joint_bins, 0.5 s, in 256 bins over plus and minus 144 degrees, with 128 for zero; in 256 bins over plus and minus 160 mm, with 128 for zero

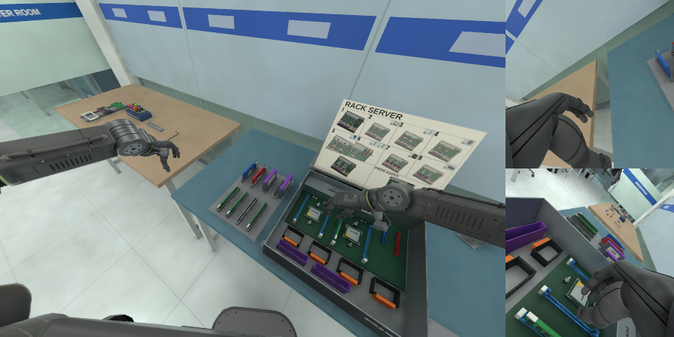R joints 86 71 -114 108 103 -31 -38, 452 -260 95, 0 -1 -100, 49 87 -1, 16, tips 12 26 105, 21 55 106, 6 55 106, -8 33 55, -18 33 50. L joints 108 70 -118 108 64 -50 50, 545 330 217, 1 0 -100, -100 -1 -1, 58, tips 13 -4 105, 20 -75 105, 6 -74 105, -8 -34 56, -18 -33 50. Torso joints 772. Base. Camera 132 6 637, 69 6 -72, 8 -100 0

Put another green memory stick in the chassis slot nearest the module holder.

130 112 127 128 110 130 157 43 128 128 128 128 127 128 128 127 128 128 128 128 128 128 128 128 128 128 128 128 128 128 183 128 128 128 128 128 128 128 128 128 128 128 128 128 128 128 128 128 128 128
